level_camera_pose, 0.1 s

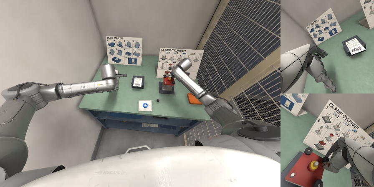R 306 614 635, 1 100 -1, 17 1 98, 8, tips 16 34 134, 17 70 135, 7 47 72, -10 44 64. L -173 546 494, 0 100 0, 16 0 -99, 104, tips 9 10 133, 25 -112 135, 6 -113 135, -11 -113 131. Base. Camera 755, 0 82 58, 100 0 0
R576653409501600499517501598008t500500500i500500500m500500500r500500500 L457637373500600500516500401104t500500500i500500500m500500500r500500500 B500500500

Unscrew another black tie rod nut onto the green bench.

R576654409500600499468501595000t501515495i502486496m500500497r500501499 L457637374500600500516500401104
